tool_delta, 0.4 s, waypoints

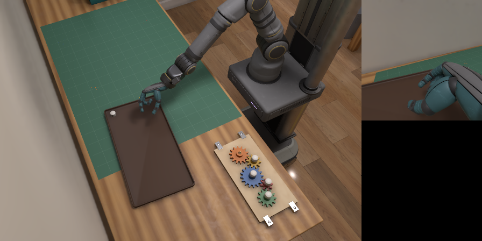R -129 926 665, -18 65 -74, -97 0 23, 19, tips 13 17 104, 13 61 105, 5 37 62. Base. Camera 1010, -1 83 56, 100 1 0

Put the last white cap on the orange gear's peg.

R446655508505498496501t500500500i500500500m500500500 B500500500
